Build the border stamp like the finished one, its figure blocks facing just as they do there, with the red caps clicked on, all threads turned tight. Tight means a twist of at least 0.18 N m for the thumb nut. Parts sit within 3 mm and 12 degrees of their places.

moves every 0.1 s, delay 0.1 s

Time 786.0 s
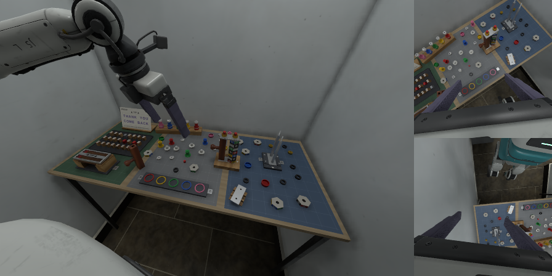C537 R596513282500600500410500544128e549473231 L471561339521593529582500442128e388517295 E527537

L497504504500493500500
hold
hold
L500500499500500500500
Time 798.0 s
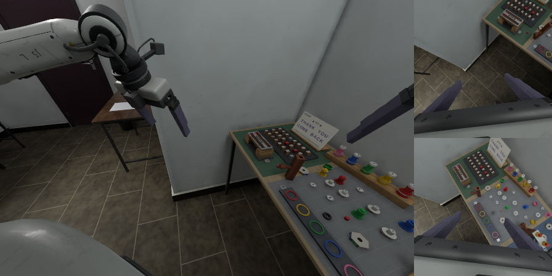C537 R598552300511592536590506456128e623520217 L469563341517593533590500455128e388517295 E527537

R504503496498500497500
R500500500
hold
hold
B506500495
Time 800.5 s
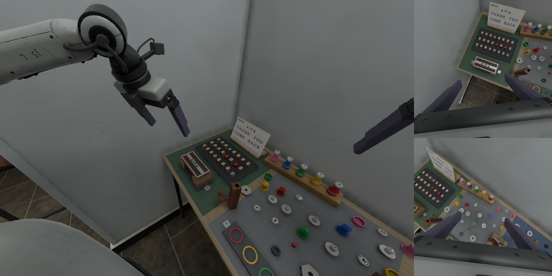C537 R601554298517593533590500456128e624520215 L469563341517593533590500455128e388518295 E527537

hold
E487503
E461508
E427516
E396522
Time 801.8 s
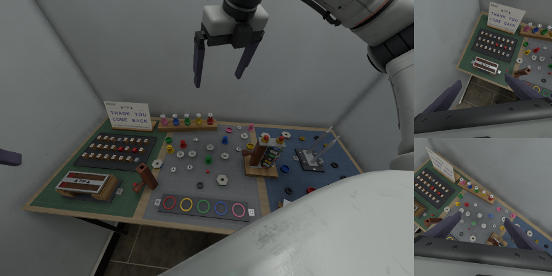C548 R507549351485593534591500542128e585516316 L390558276485593534591500541128e374513184 E476548

hold
hold
hold
R490508493500496500460
R479517485500491500460
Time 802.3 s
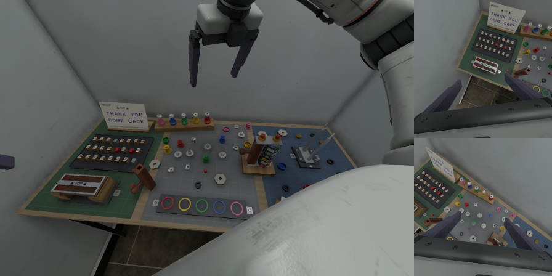C548 R504549351484593534590500543128e584516318 L389558274484593534590500543128e375513182 E475548

R471524479500482500460
R466526476500472500500
R467526476500466500460
R469524477499465501460
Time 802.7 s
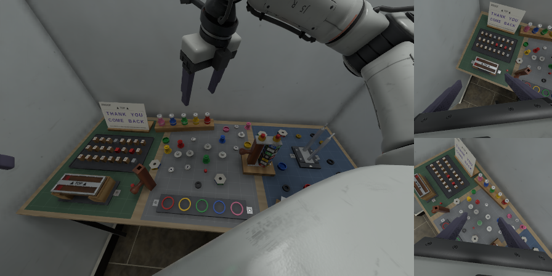C548 R491560341474593527571499571081e580520320 L389558274484593534590500543128e375513182 E475548

R471522479499464501467
R473521480500464500500
R474521481500465500500
R474520481500465501500e483511505
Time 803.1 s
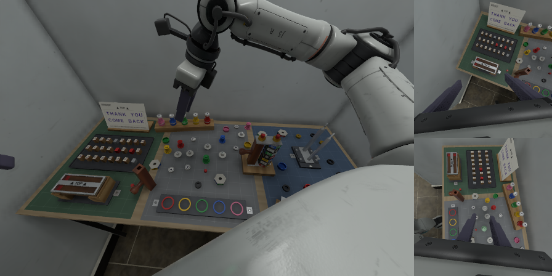C548 R479570332464593509523500597041e576527322 L389558274484593534590500543128e375513182 E475548

R475519482500464501500
R475520482500464500500
R473521481500464500500
R472521479500464500500
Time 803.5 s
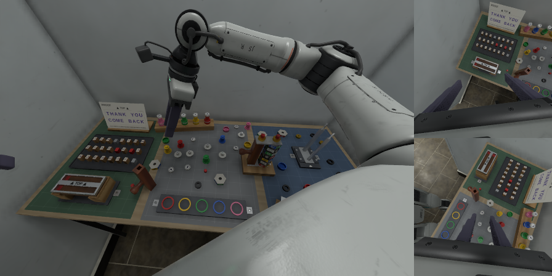C548 R467579323465593488469500595041e566532325 L389558274484593534590500543128e375513182 E475548

R471522478500464500500
R468524477500465501500
R465526475500469501500
R465527474500475501500
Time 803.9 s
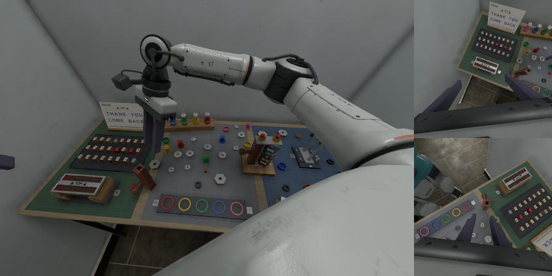C548 R453589313476593471425501566041e546538325 L389558274484593534590500543128e375513182 E475548

R473524480501486500500
R483519488
R492510495501500501500
R498503499500500501500
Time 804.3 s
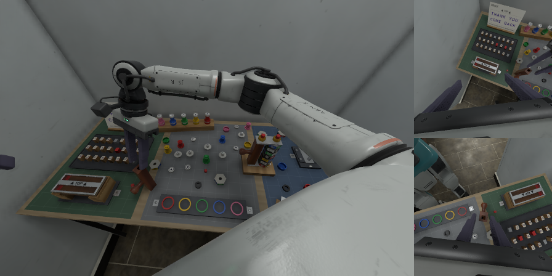C548 R443599305482593468414501551041e530543320 L389559274484593534590500543128e375513182 E475548

hold
hold
R500511500
R499521500
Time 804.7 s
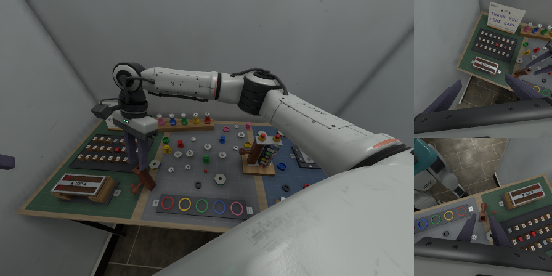C548 R443600305481593468414500551041e530544320 L389558274484593534590500543128e375513182 E475548

R499523501500501500500
R500518501
R501510500
hold
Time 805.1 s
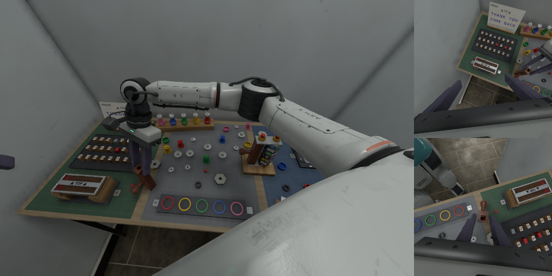C548 R443609306481593468414500552041e530548320 L389558274484593534590500543128e375513182 E475548

hold
R499500500500500500460
hold
hold
hold
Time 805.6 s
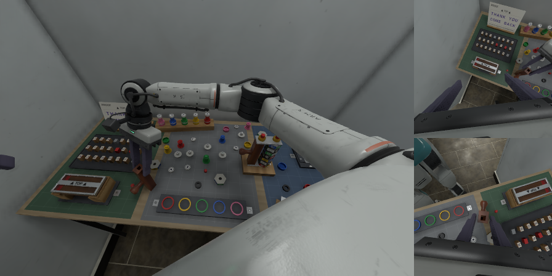C548 R442609306481593468414500552041e530548320 L389558274484593534590500543128e375513182 E475548

hold
hold
R501497500
R501482500
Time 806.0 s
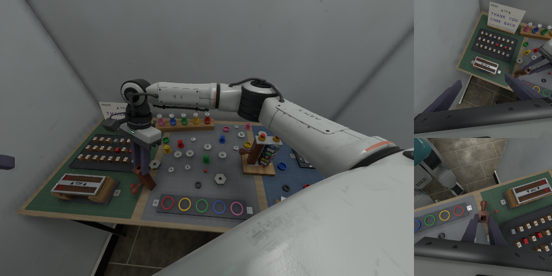C548 R443609305481593468414500552027e530548320 L389558274484593534590500543128e375513182 E475548

R503467502500502500500
R519463512500508500500
R538466523500515500500
R549472529499519500500
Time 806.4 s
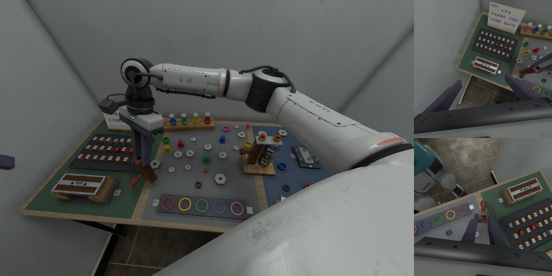C548 R449596309478593470419499559027e535543322 L389559274484593534590500543128e375513182 E475548

R552477530499522500500
R553479529500525500500
R555481528500527499500
R556483528499529499500e561490490
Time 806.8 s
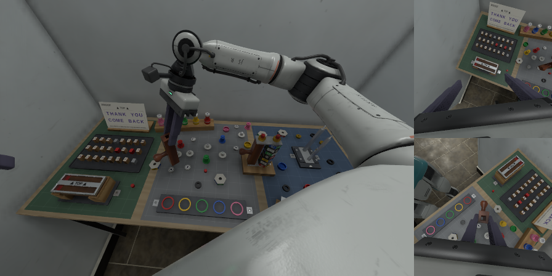C548 R471585322468593480445499584027e562539325 L389559274484593534590500543128e375513182 E475548

R556483527499531499500e560490484
R557483525499532500500e556490479
R557484523500533500500
R558485521500533499500
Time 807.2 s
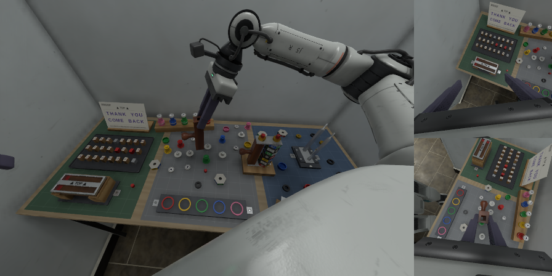C548 R497577334462592497490500600027e589534318 L389558274484593534590500543128e375513182 E475548

R559484520500534499500
R559484518499535499500
R560486517499535499500
R560486515500534500500
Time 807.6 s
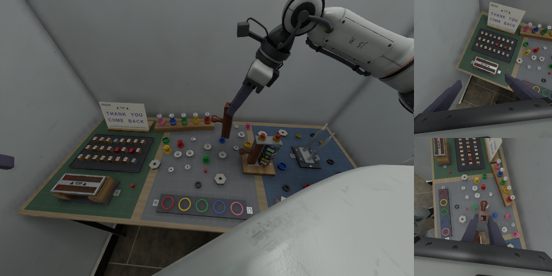C548 R523570342466593516542500591027e609533305 L389558274484593534590500543128e375513182 E475548

R561486513500533500500
R562486510500533499500
R562487508500532499500
R562488507500530499500
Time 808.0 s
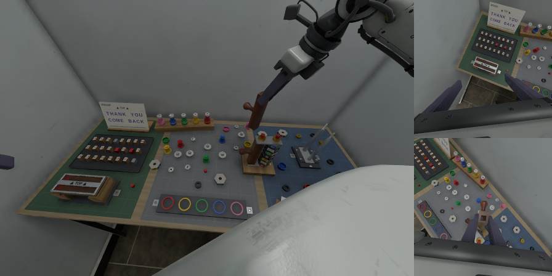C548 R550564348478593531581500558027e621533291 L389558274484593534590500543128e375513182 E475548

R562489506500529499500
R562489504500527500500
R563489502500524500500
R563490500500522499500e509505480
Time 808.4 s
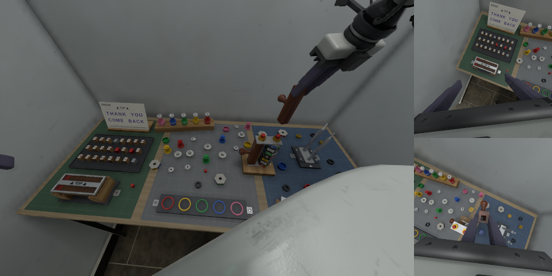C548 R578559350492593537598501519027e628534279 L389558274484593534590500543128e375513182 E475548

R563492499500519499500e508506481
R562495498500513499500e507505478
R559498497500506499500e505505478
R545503497500502499500e504506483
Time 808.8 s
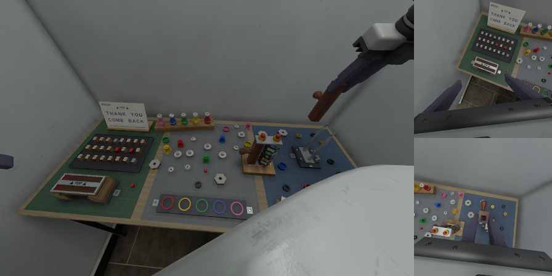C548 R606556349502593537600500494027e631536270 L389558274484593534590500543128e375513182 E475548

R530507498
R514505499
hold
R500500500
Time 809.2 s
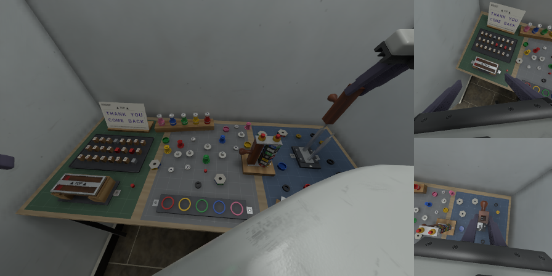C548 R617559348503593537600500493027e633538264 L389558274484593534590500543128e375513182 E475548

hold
hold
R501500500501502501500
R502501499501503501500
R501506499
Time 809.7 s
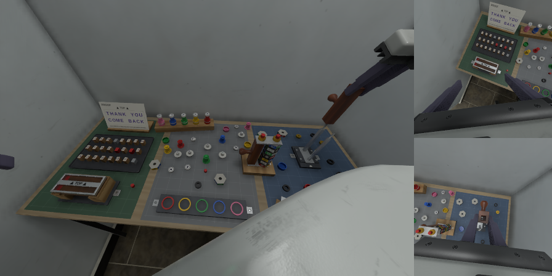C548 R618559348503593538600500492027e633538263 L389558274484593534590500543128e375513182 E475548

R500511500
R500515500
R500516500
R500514500
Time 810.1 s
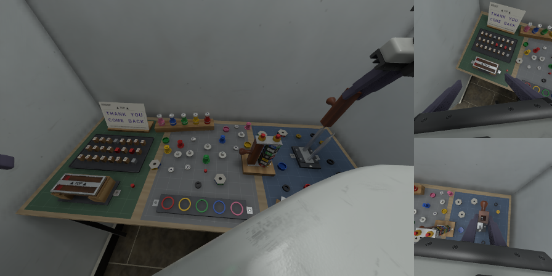C548 R618563348503593538600500491027e633539260 L389558274484593534590500543128e375513182 E475548

R500511500
R500511499
R500510500
R499507500
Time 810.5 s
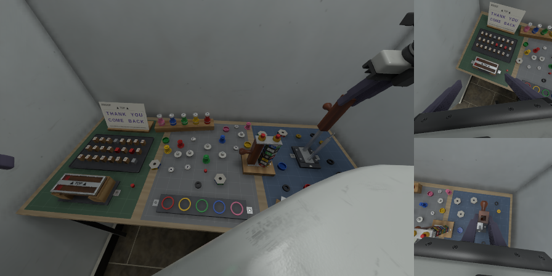C548 R618569348503593538600500491027e634539257 L389558274484593534590500543128e375513182 E475548

hold
hold
R500499500
R500501500
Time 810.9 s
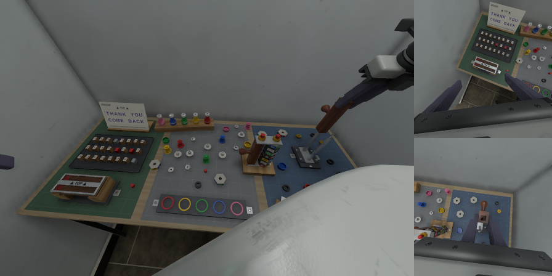C548 R618571348504592538600500491027e634539256 L389558274484593534590500543128e375513182 E475548

R500512500
R500525500e500504493
R500539500e500505490
R500548500e500503489
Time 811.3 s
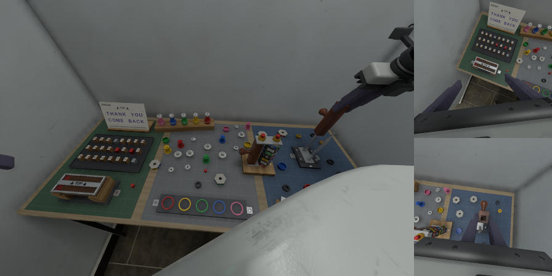C548 R618577348503593538600500491027e634540255 L389559274484593534590500543128e375513182 E475548

R500551500e501501488
R500548500e500500495
R499536500e500502497
R499521500
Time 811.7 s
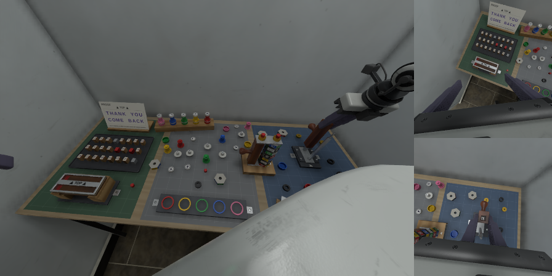C548 R618598348503593538600500491027e634540250 L389558274484593534590500543128e375513182 E475548

R500510500
hold
hold
hold
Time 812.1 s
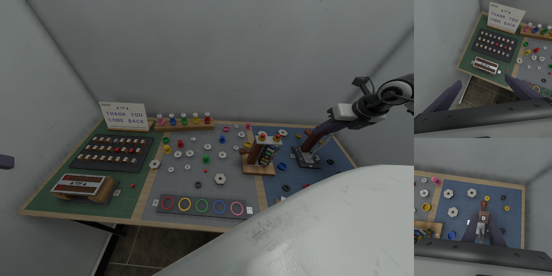C548 R618604348503593538600500491027e634541250 L389558274484593534590500543128e375513182 E475548

hold
R500500500500500500529
hold
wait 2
R500497500
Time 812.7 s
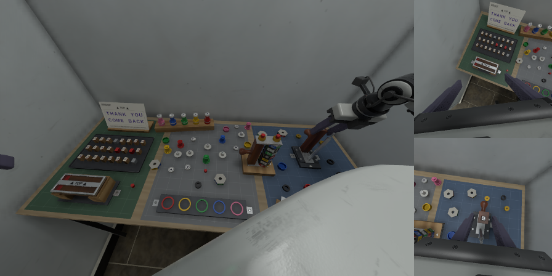C548 R618604348503593538600500491056e634541250 L389558274484593534590500543128e375513182 E475548

R500483500
R498467500
R491454499e500499506
R481448498e499499515
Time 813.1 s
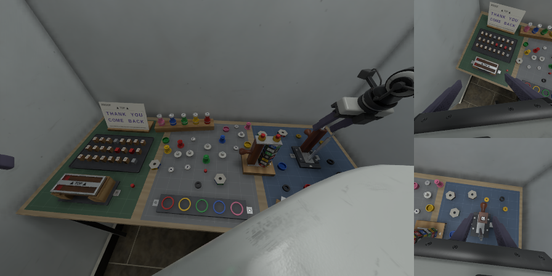C548 R618596348503592538600501491056e634540250 L389558274484593534590500543128e375513182 E475548

R467454497e499498519
R453465495e497497526
R443479494
R439491494
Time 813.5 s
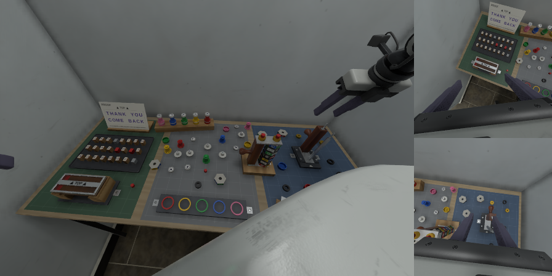C548 R604577347503592538600500491056e634540258 L389558274484593534590500543128e375513182 E475548

R437501494
R437505494500497500500
R438510494499492500500
R439513494499487501500
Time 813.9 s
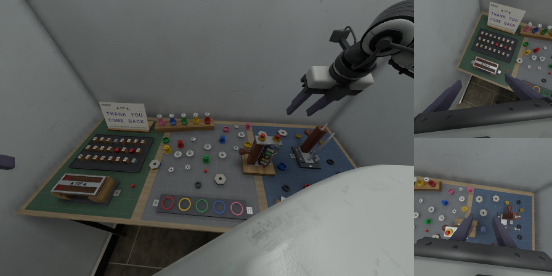C548 R576576344503592538600499492056e630536274 L389559274484593534590500543128e375513182 E475548

R439515494500482501500
R439516494500479501500
R439518494500476501500
R440520494500474501500e477499531 Le500500499
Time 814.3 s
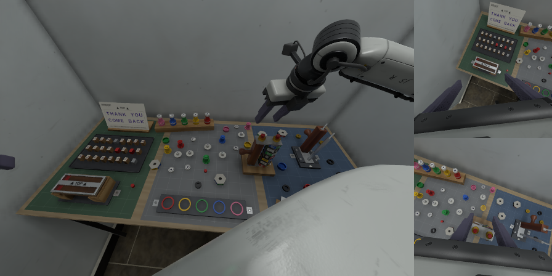C548 R549582341494593537598499518056e622535290 L389558274484593534590500543128e375513182 E475548

R441521494500473501500e475500530
R441521494500472501500e471502530
R441523494500470501500e469505529
R442524494500469501500e467507527
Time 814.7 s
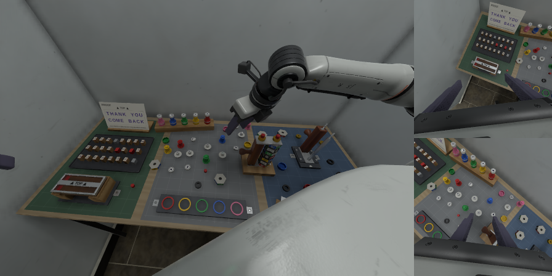C548 R522591338479593531583500555056e610535304 L389558274484593534590500543128e375513182 E475548

R443524495500470501500
R443524496500470501500
R443525495500470500500
R443527495501471500500
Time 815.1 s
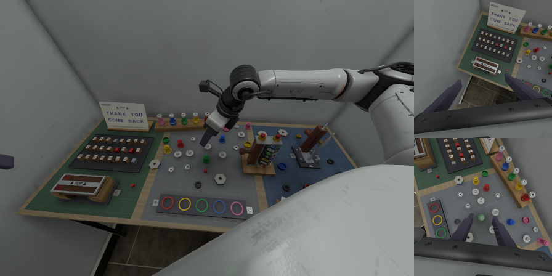C548 R497602335468593518549500587056e593539316 L389558274484593534590500543128e375513182 E475548

R443527496501473501500
R444527496500475501500e449512512
R444528496500477501500
R444529496501479501500
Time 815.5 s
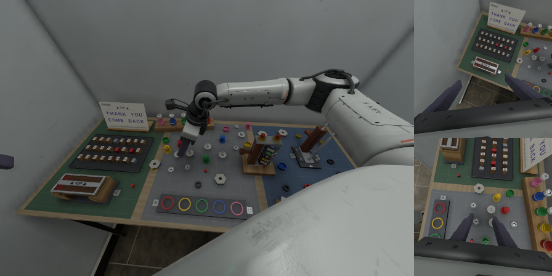C548 R471614332463593503510501600056e570545324 L389558274484593534590500543128e375513182 E475548

R446530496501482501500
R450528497501485501500
R461524499501491501500
R474518500
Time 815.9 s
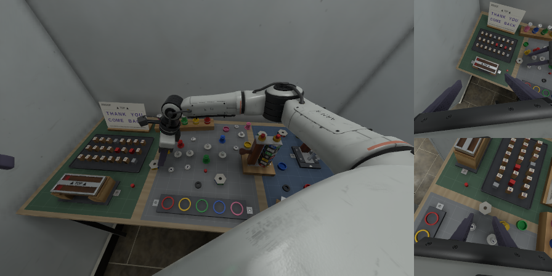C548 R447627329464593492481501598056e545553323 L389558274484593534590500543128e375513182 E475548

R488509502
R497503502
R500500502
hold
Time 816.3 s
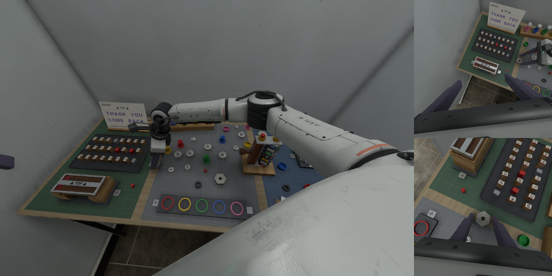C548 R440632329463593492478500598056e537556320 L389558274484593534590500543128e375513182 E475548

hold
hold
R500507501500501500500
R499514501
R500516500
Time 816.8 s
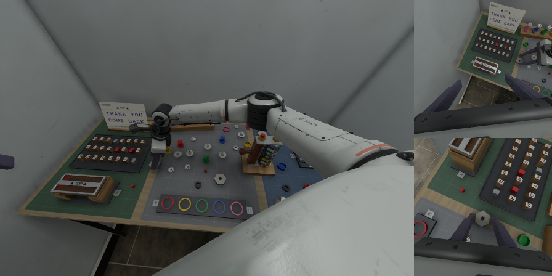C548 R440634329463593492479500598056e537556320 L389558274484593534590500543128e375513182 E475548

R500512500
R500506500
R500502500
hold
